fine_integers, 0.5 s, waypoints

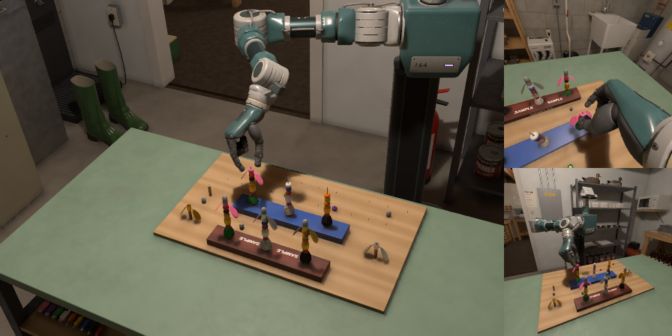R 528 -463 159, 40 21 -89, 47 -89 0, 14, tips 16 26 125, 16 67 126, 7 44 66, -10 40 59, -22 40 54. Base. Camera 1659 -248 1054, -77 -14 -62, -13 99 -6
52805,-46305,15931,-28639,-7072,-6891,1445,1567,2609,12479,1566,6661,12596,685,4448,6580,-983,4006,5922,-2210,4044,5398,0,0,0

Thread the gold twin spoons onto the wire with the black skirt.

53219,-52958,13690,-27809,-8343,-7302,1612,1590,2440,12475,1552,6805,12597,664,4361,7429,-1004,4009,6359,-2092,3912,5892,-15,-63,-4
